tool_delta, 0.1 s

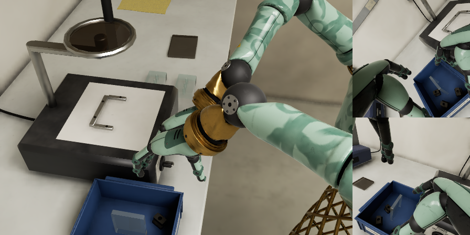R -9 524 413, -9 83 -55, -98 1 19, 61, tips 13 -11 103, 13 89 104, 5 36 63. L -12 462 345, 0 100 0, 98 0 -19, 81, tips 13 10 103, 18 -89 104, 3 -89 105. Camera 723, -1 70 71, 100 1 0

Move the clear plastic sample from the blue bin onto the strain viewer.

R512533543499511500501t500500500i500500500m500500500 L500500500
